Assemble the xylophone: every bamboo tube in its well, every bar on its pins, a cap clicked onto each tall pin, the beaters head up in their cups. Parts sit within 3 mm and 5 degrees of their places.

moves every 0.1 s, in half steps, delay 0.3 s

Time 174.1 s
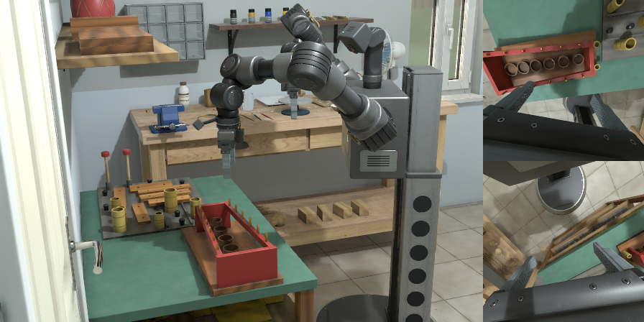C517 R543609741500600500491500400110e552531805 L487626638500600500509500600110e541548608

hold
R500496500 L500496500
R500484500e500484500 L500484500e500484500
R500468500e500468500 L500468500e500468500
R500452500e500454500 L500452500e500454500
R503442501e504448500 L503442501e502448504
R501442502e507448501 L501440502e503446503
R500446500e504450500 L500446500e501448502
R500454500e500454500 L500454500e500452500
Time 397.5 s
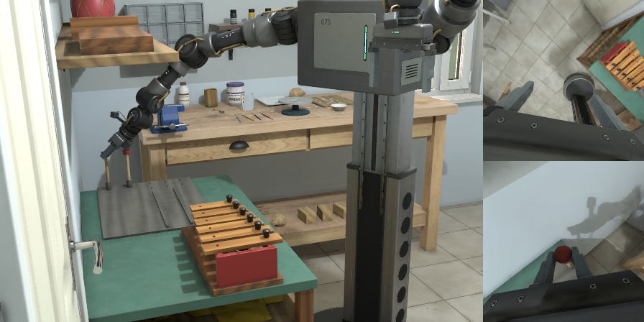C517 R364649767429568516522500598032e453553768 L580553542500600500428500570110e637474566

R500500500500500500504
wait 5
R502480499
R500458500
R501438502
R502432499
R510434494500498500500
R519440483500492500500
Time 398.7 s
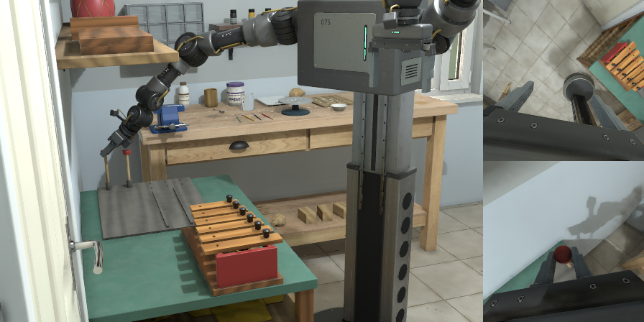C517 R364646767429568516522500598031e453550770 L580553542500600500428500570110e637474566

R541450468500484500500
R561458453500474500500
R582468438499466498500
R594474429499462498500
R600480424499460498500
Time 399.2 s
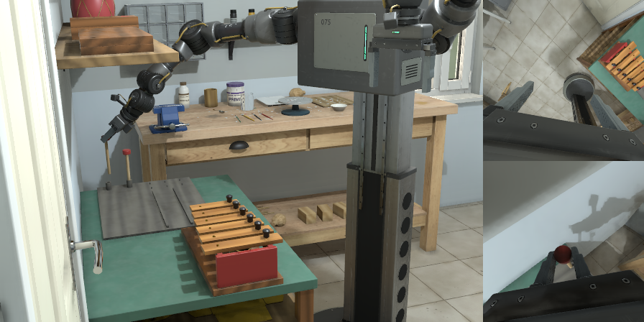C517 R367632764428568513518500598031e457541781 L580553542500600500428500570110e637474566

R602486421498458501500
R602490421498458501500
R602494421498458501500
R602496423499460498500
R605500424499460498500e520498518
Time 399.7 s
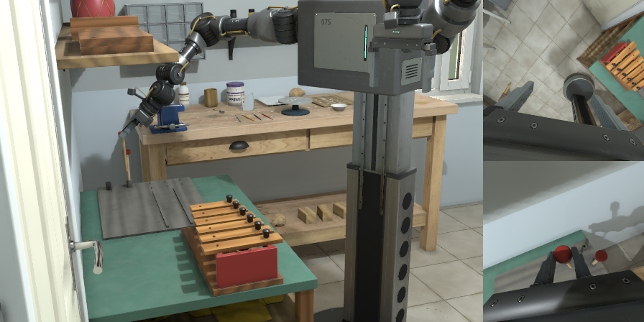C517 R386626750428569494492499600031e467535794 L580553542500600500428500570110e637474566

R605502424499458498500e511502511
R604502422500458500500e506504504
R607504423500458500500e499504498
R607506423500458500500
R604506427499460498500
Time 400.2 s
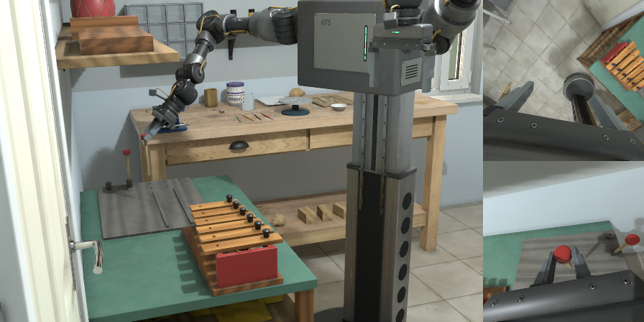C517 R412624730434569469457500590031e472534800 L580553542500600500428500570110e637475566

R605506424499460498500
R608506425499460498500
R606506426497460499500
R606506426498458501500
R606506426500458500500
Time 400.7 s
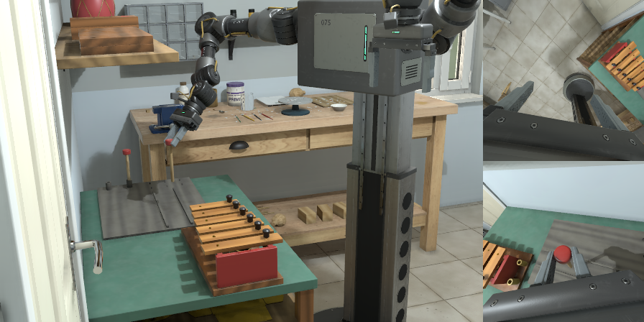C517 R437625712448569450430500572031e470536797 L580553542500600500428500570110e637474566

R606506428500460500500
R605506429499460498500
R599508435499464498500 L500500500
R587506442499468498500
R563504459500476500500
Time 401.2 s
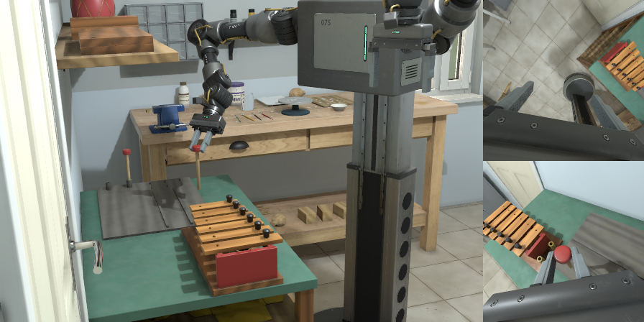C517 R461627694467569435411500545031e463542789 L580553542500600500428500570110e637474566

R543504473500484500500
R521504489500492500500
R507504497
hold
hold
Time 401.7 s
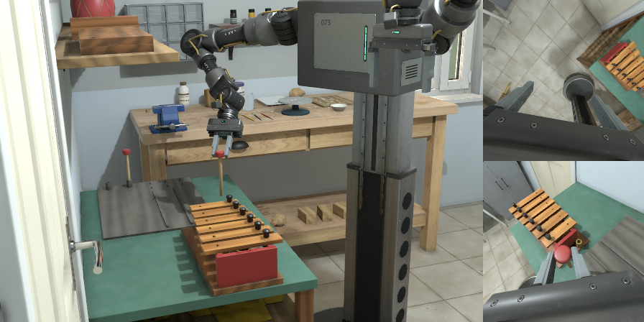C517 R479628682483569430403500523031e457549778 L580553542500600500428500570110e637474566

R500500500
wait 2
R499500483
R497500462
R497502441
R497506434
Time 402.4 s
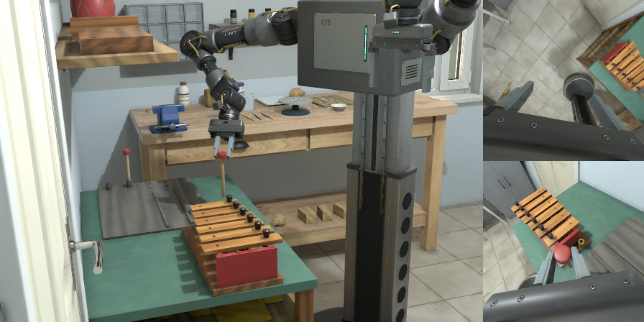C517 R480629681484569429402501522031e457550778 L580553542500600500428500570110e637474566

R497520447
R499530466
R500532485
R500524496
R498516501
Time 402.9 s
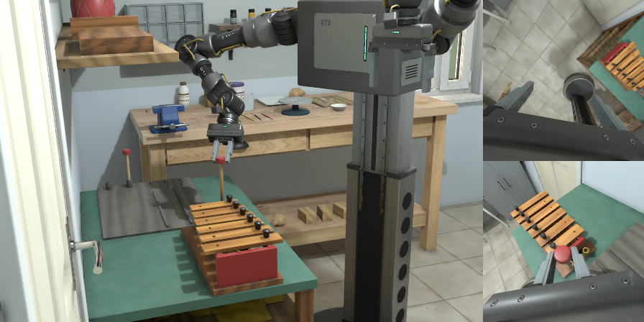C517 R479630670484569429402501522031e453554766 L580553542500600500428500570110e637474566

R500514500
R500514500
R502514499
R500510500
hold
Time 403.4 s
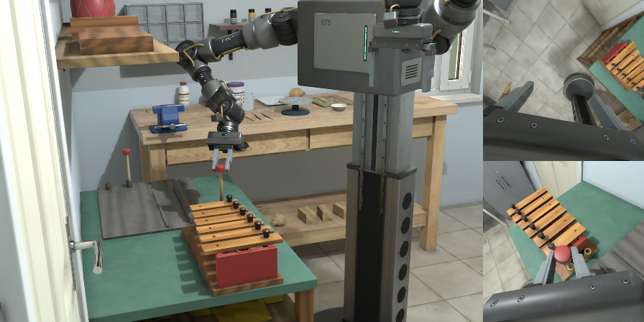C517 R479636668484569429402501522031e453558763 L580553542500600500428500570110e637474566

hold
R501500502
hold
R500506500
R500518500
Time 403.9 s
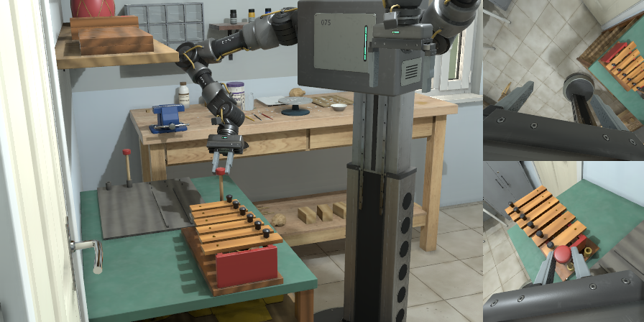C517 R479638668484569429402501522031e453559762 L580553542500600500428500570110e637474566

R500530500
R500536500
R500534500
R503530501
R503522501
R503512501
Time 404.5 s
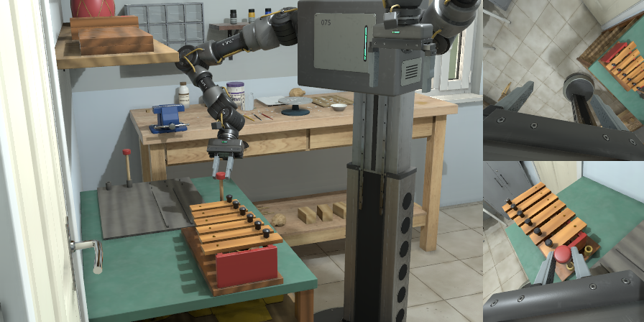C517 R479642668484569429402501522031e453562761 L580553542500600500428500570110e637474566

hold
hold
hold
R500504500502498499517
hold
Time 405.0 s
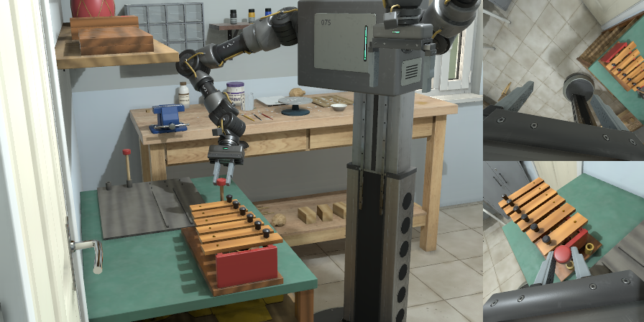C517 R479647668484569429402501522031e454565760 L580553542500600500428500570110e637474566

hold
hold
R500498500
hold
hold
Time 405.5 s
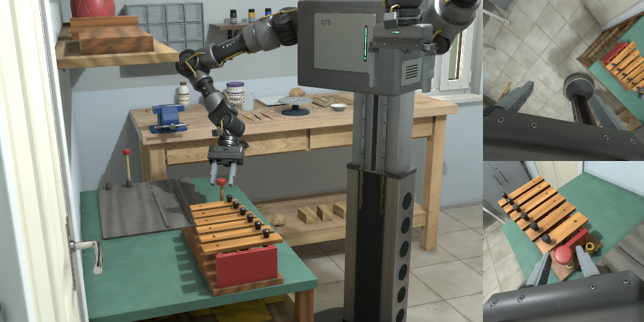C517 R479647668485569429402501521048e454565760 L580553542500600500428500570110e637475566

hold
hold
hold
R500484500
R498466501500502500500
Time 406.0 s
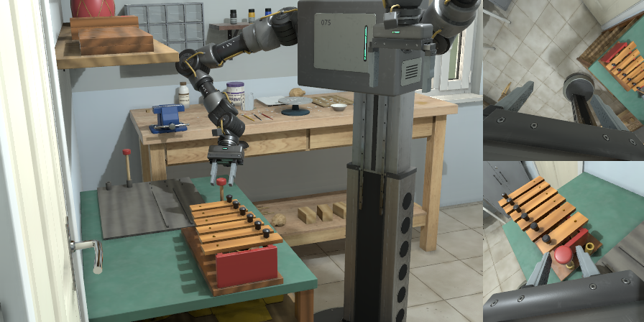C517 R479647668485569429402501521048e454565760 L580553542500600500428500570110e637474566

R490450508500504500500e492464518
R480446519502508499508e494454526
R461448538506516498500
R443452556507526497500
R425462574511534495500
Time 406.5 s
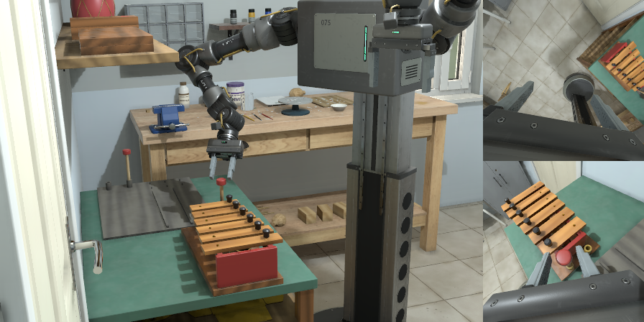C517 R478641669484569430403501523048e453562762 L580553542500600500428500570110e637474566

R417472586511538495500
R410478591513540495500
R409486594513540495500
R408492592514540492500
R411496593514540492500
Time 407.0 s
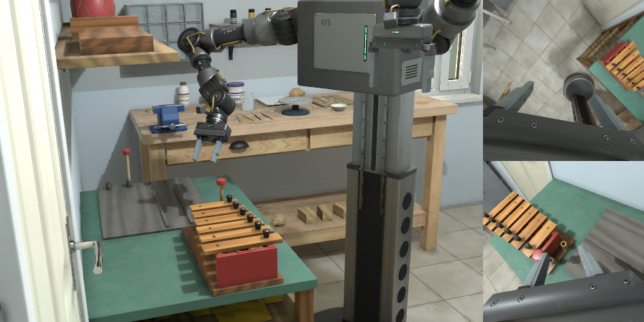C517 R463631684471575440411501545056e455548775 L580553542500600500428500570110e637474566

R413500592511540491500
R413502592511540491500
R413506592511540489500
R414508594511542489500
R415510594508542488500
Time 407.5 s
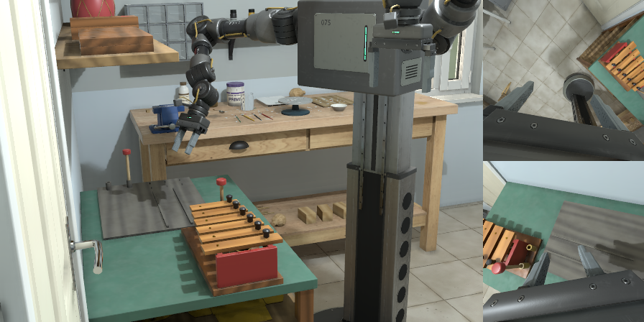C517 R443630706460582459430501571056e463538789 L580553542500600500428500570110e637474566

R415512592508540488500
R415512592508540488500
R415512592508540488500
R417512593505540487500
R417514593505540487500
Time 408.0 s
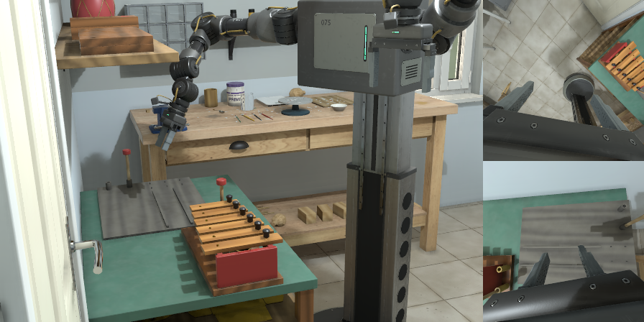C517 R423632728458588479457501590056e466535794 L580553542500600500428500570110e637474566

R419514592504540488500
R418514590504540488500
R419514592503542486500e471504460
R419512588501540487500e461506449
R425510581502536488500
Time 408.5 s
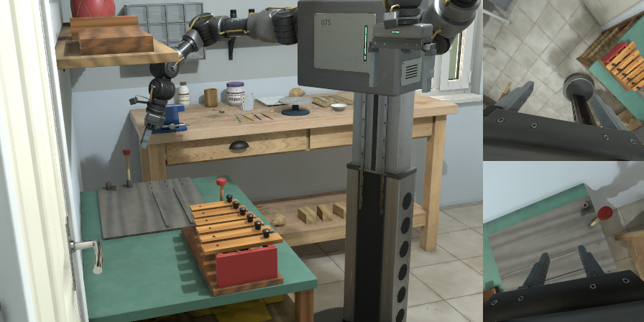C517 R403635750464593495488501599056e465536792 L580553542500600500428500570110e637474566

R434510571500532489500
R454510551501524493500
R469508535500516496500
R485506517
R494504507
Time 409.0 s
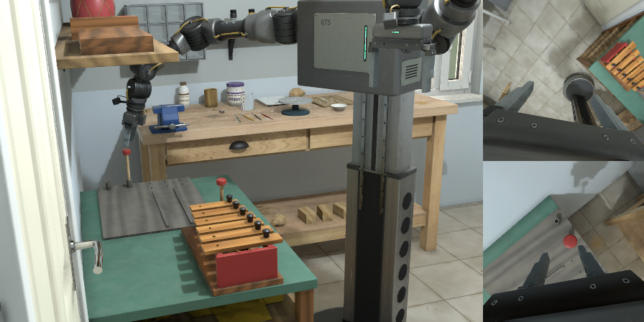C517 R386638769474596504518501598056e457538780 L580553542500600500428500570110e637474566

hold
hold
hold
hold
R502508499
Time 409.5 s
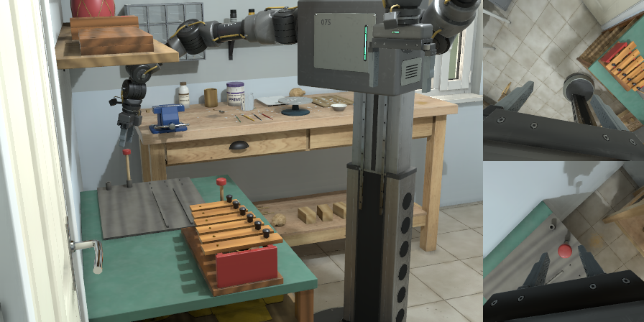C517 R384640772475597505522500598056e454541775 L580553542500600500428500570110e637474566

R504518500
R504534500
R503544501
R500548500
R500542500
R500526500
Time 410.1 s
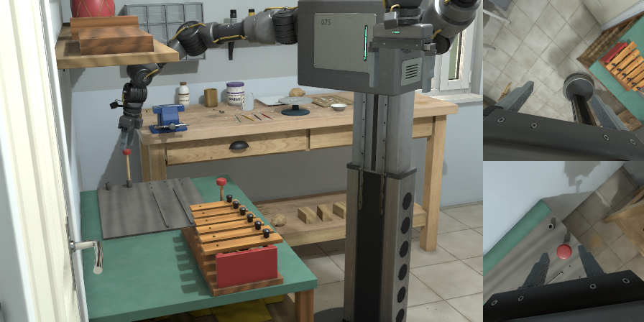C517 R384644772475597506522500598056e454542774 L580553542500600500428500570110e637474566

R500510500
hold
R500500500500500500469
R500500500
hold
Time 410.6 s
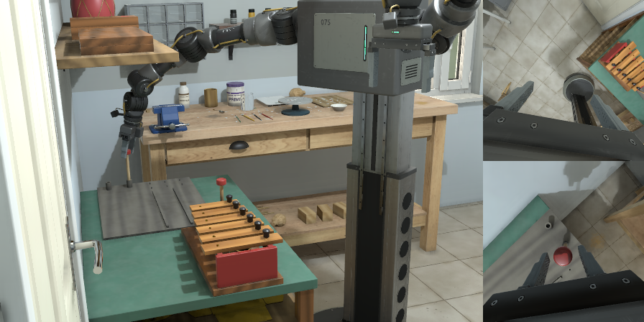C517 R384651772475597506522500597056e453547771 L580553542500600500428500570110e637474566

hold
hold
hold
R502498499501500502493
R502500499501500502504
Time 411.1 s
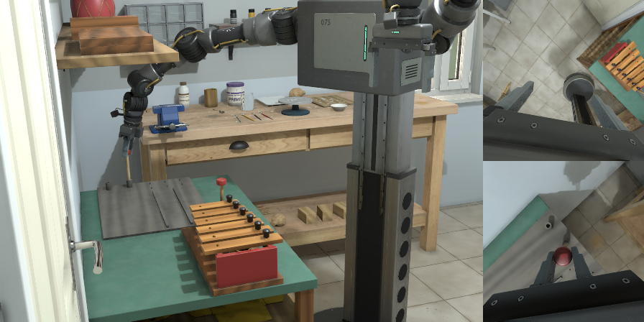C517 R384651772475597506522500597031e453547770 L580553542500600500428500570110e637474566

hold
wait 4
R500480500
R500458500
R498436501
R502430499
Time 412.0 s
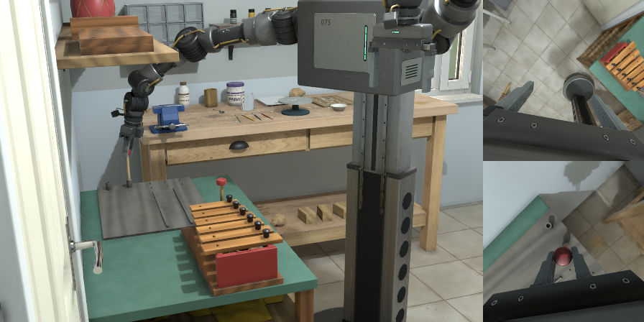C517 R384651772475597506522500597031e453547771 L580553542500600500428500570110e637474566

R508438492499496498500
R516450480499490498500
R527466461500480500500
R541478442500472500500
R556490425500466500500
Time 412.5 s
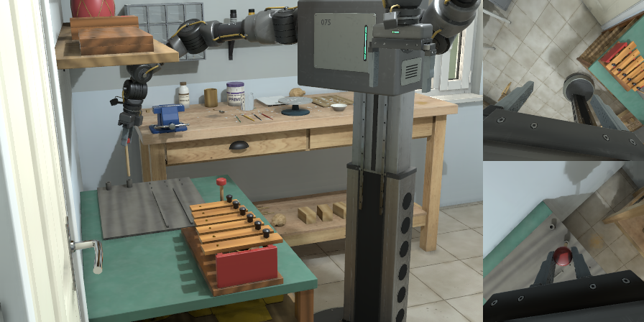C517 R384639772474596506522500598031e455540777 L580553542500600500428500570110e637474566

R564496415499460498500
R570500408499456498500
R571500406499456498500
R569500406500456500500
R569500406500456500500
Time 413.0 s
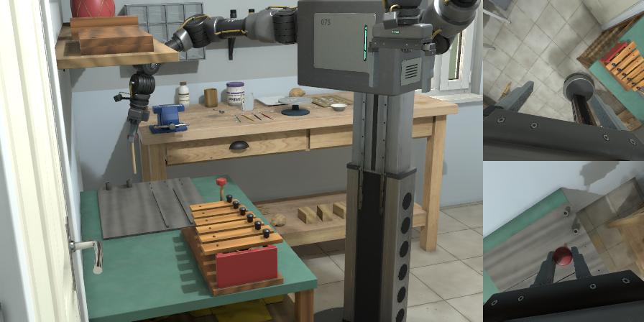C517 R394633758474597500499500600031e459536784 L580553542500600500428500570110e637474566

R572500407499456498500
R572500407499456498500e487496484
R570498408499456498500e484494476
R569498406500456500500
R570498408500456500500
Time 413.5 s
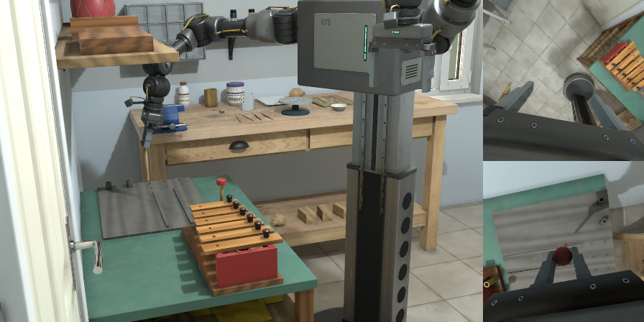C517 R411633736476597491464499593031e460536785 L580553542500600500428500570110e637474566

R572498407499456498500
R572496407499456498500
R571494410499456498500
R571494410500456500500
R573494409500456500500e471496430
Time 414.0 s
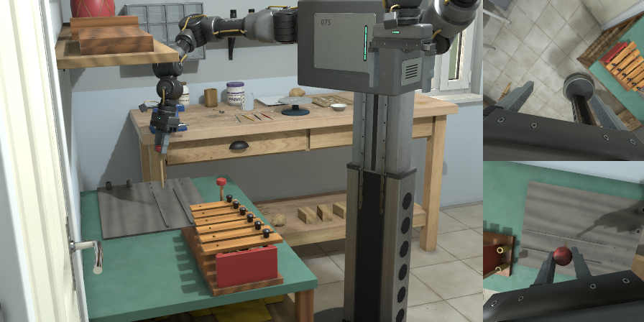C517 R427633714480597484433499575031e455536778 L580553542500600500428500570110e637474566

R571494410500458500500e471496425
R571494410499458498500
R565494417499460498500
R558496426500464500500
R541494448498474501500
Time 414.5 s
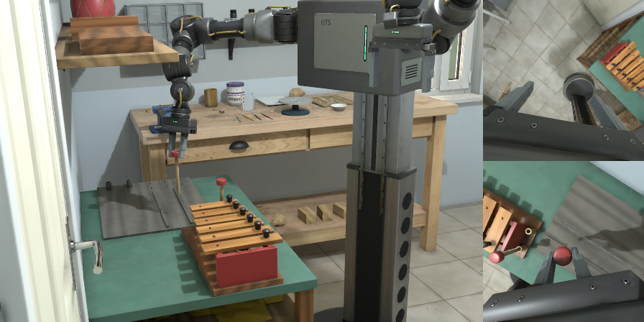C517 R443632693487597478412499547031e449536763 L580553542500600500428500570110e637474566

R527496467500484500500
R514496486
hold
hold
hold
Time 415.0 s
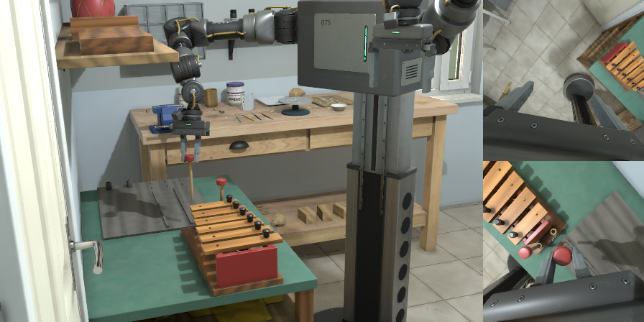C517 R455630678494597475403500523031e445537749 L580553542500600500428500570110e637474566

R506500482498498501500
R514500462
R522500443498498501500
R523504436498498501500e495502431
R522516443
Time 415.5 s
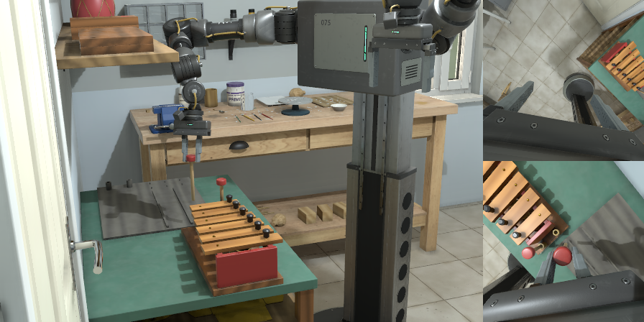C517 R456630676494597475402500522031e445537747 L580553542500600500428500570110e637474566

R517528458497498499500
R511530480
R503524492
R500518500
R500516500
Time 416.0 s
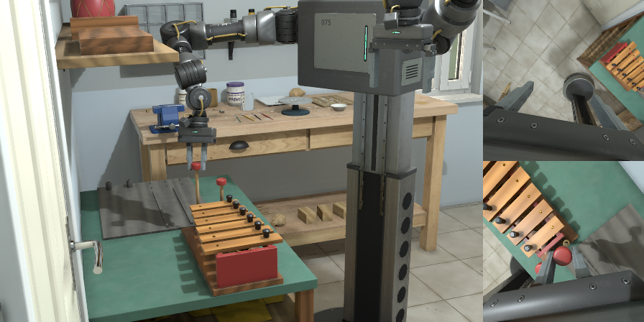C517 R461634663495596474402500520031e444539733 L580553542500600500428500570110e637474566

R500514500
R502514499
R502514504
hold
hold
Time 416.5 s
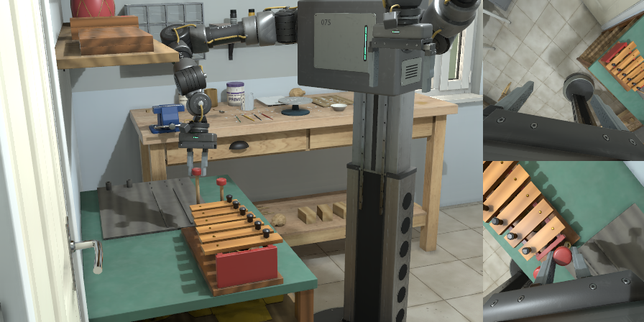C517 R461637662495596473402500520031e444542732 L580553542500600500428500570110e637474566

hold
hold
R501492502
R499474503
R497458503
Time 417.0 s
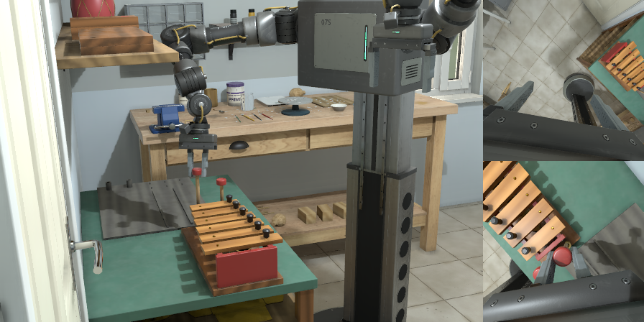C517 R461638662494596472402500520031e444543732 L580553542500600500428500570110e637474566

R496456512
R492470527
R487488542500498500500
R483498553
R483502553500498500500
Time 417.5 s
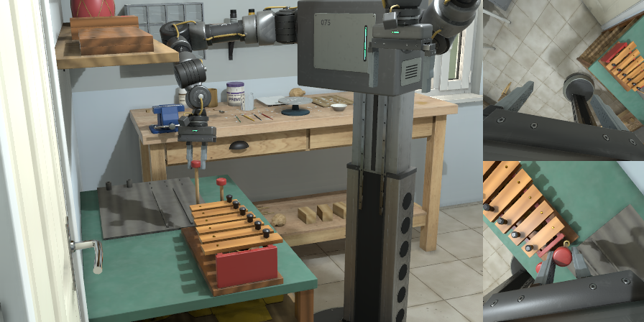C517 R461631664495596473402500520031e444539734 L580553542500600500428500570110e637474566

R484500546500498500500
R489500537
R494500522e503492523
R498500510
hold
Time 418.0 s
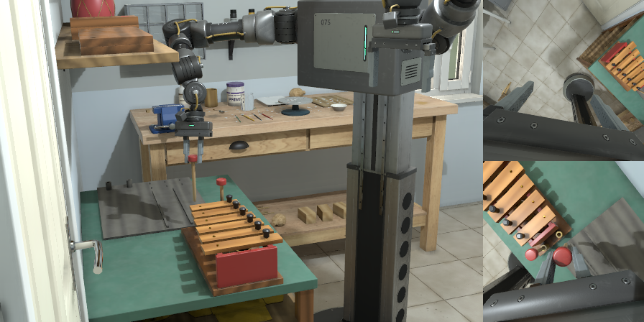C517 R457631675495596473402500518031e445538746 L580553542500600500428500570110e637474566

R500500500
hold
hold
hold
R506500482
R513500462
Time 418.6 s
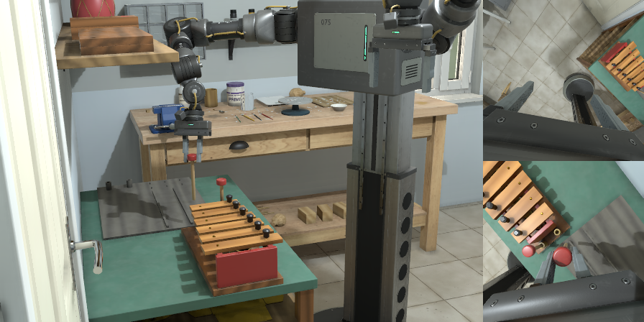C517 R457631677495596473402500518031e445537749 L580553542500600500428500570110e637474566

R517502441502500499500
R517508437
R514520444
R511532463
R506532484
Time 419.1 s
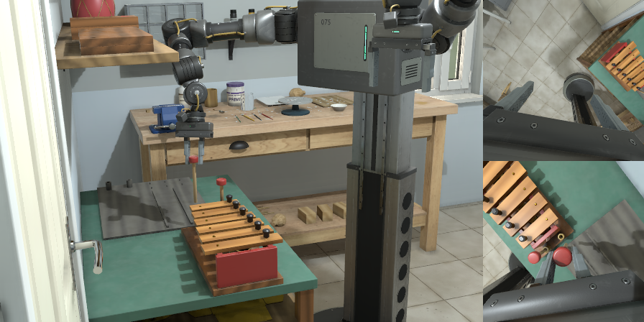C517 R458631671495596473402500518031e444537743 L580553542500600500428500570110e637474566

R501526497
R501518502
R500516500
R502514499
R500514500
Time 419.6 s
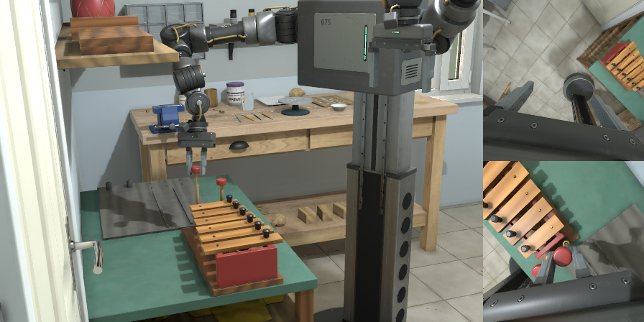C517 R460637663495596474402500518031e444541733 L580553542500600500428500570110e637474566

R500510500
hold
hold
hold
hold
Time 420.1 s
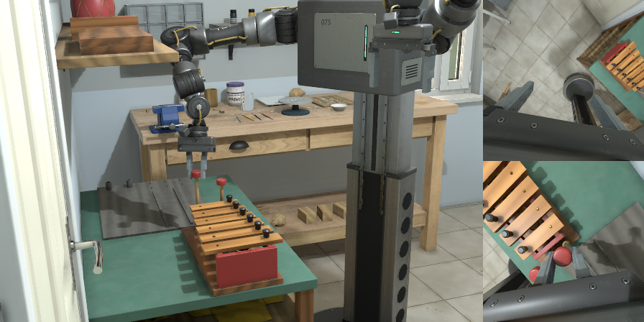C517 R460640663495596474402500518031e444544733 L580553542500600500428500570110e637474566

R500512500
R500524500
R501536502
R500536500
R501534502
R500526500
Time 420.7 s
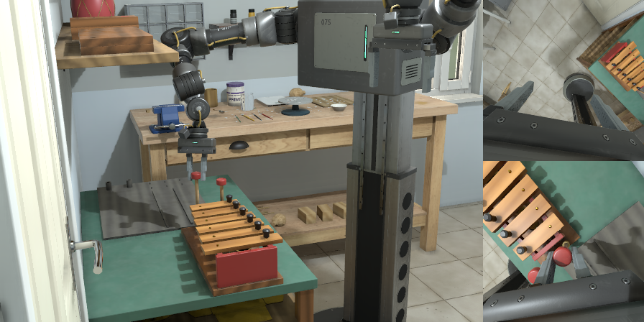C517 R461642663495596474402500518031e444545732 L580553542500600500428500570110e637474566

R501516502e500504496
R500506500
hold
hold
R500502500500500500517
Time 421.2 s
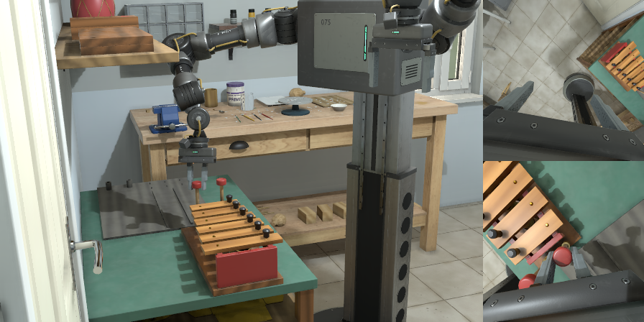C517 R461649663496596474402500518031e445549731 L580553542500600500428500570110e637474566

hold
hold
R500500500
hold
hold
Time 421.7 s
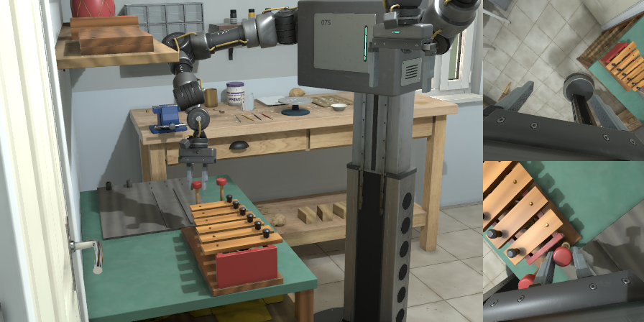C517 R460649663496596474402500518033e445549731 L580553542500600500428500570110e637474566

R500480500
R500460500
R498444501
R499442507500500500522
R492446523
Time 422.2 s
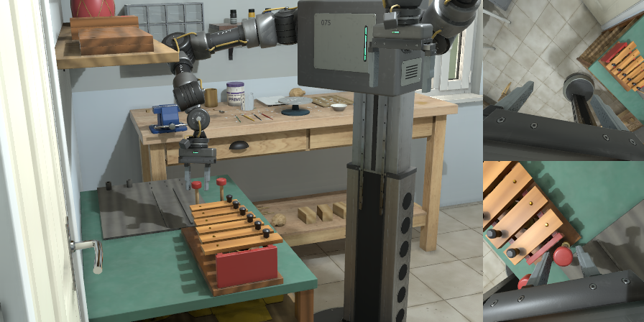C517 R461649663496596474402500518048e445548731 L580553542500600500428500570110e637475566

R487454542
R477462566
R474470584
R469474597
R470480599
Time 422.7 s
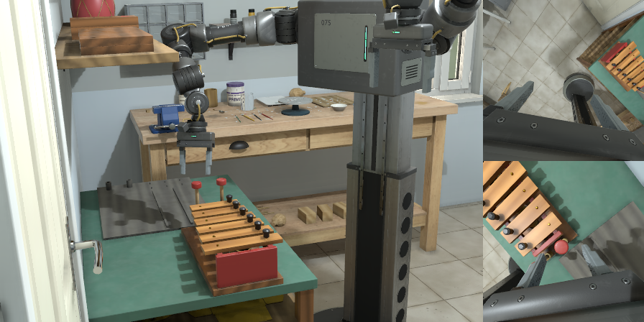C517 R459636667495596473402500518070e444541738 L580553542500600500428500570110e637475566

R471482592e526482600
R476486579e526484584
R481488558
R487492538
R492494518
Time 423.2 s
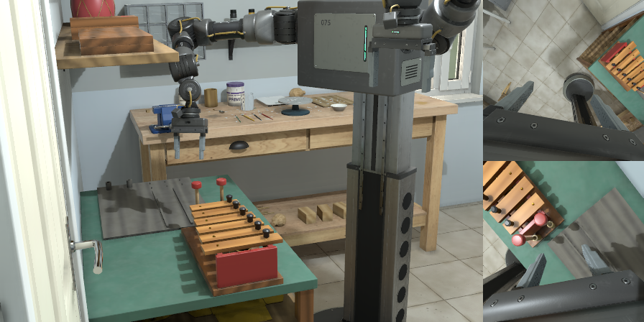C517 R453630688495596473402500518070e448537762 L580553542500600500428500570110e637474566

R497496508
hold
hold
R502500499
hold
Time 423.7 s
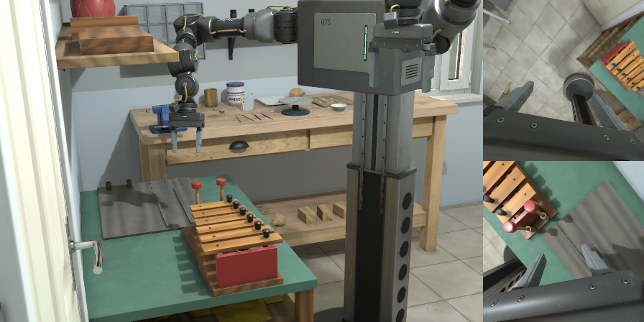C517 R450628697495596473402500518070e452535771 L580553542500600500428500570110e637474566

hold
hold
hold
hold
hold
